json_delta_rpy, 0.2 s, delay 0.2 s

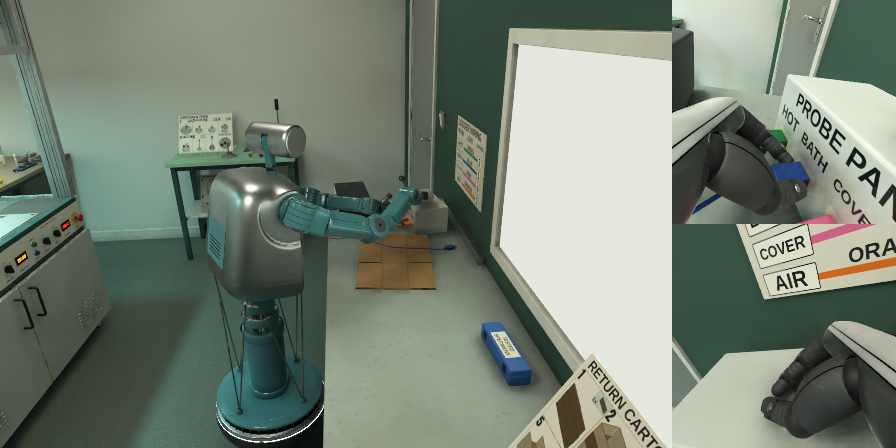R 794 -15 132, 33 79 -52, 92 -38 1, 0, tips 18 36 122, 17 55 123, 6 44 66. L 739 54 55, 77 -28 -57, -37 -93 -5, 8, tips 14 -31 124, 15 -64 126, 7 -45 63. Base. Camera -514 -1524 867, 46 80 -39, 85 -52 -5

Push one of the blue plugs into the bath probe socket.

{"right": {"grip": 0.10, "middle": {"middle_x": 0.0, "middle_y": -0.1, "middle_z": 2.4}}, "left": {"position": {"x": -6.8, "y": 3.2, "z": -0.8}, "grip": 0.00}}
